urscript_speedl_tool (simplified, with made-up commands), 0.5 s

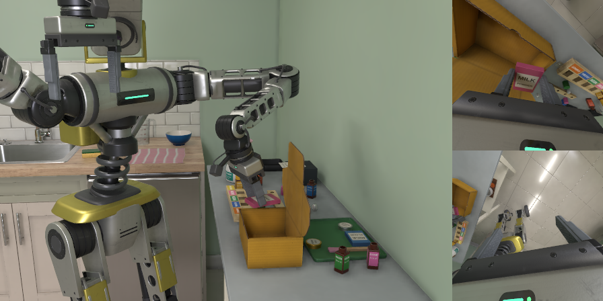R -244 90 795, 0 100 0, -63 0 -77, 110. L 77 415 1131, 32 94 15, -42 0 91, 51. Base. Camera 1366, 0 25 97, 100 0 0

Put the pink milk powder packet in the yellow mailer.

right: speedl(in_tool([0.000, 0.000, 0.000, 0.00, 0.00, 0.00]), a=5)
right: rq_move(0)
left: speedl(in_tool([0.048, -0.077, 0.159, 0.21, 0.01, 0.61]), a=5)
left: rq_move(146)
set_base([0.000, 0.000, 0.000])
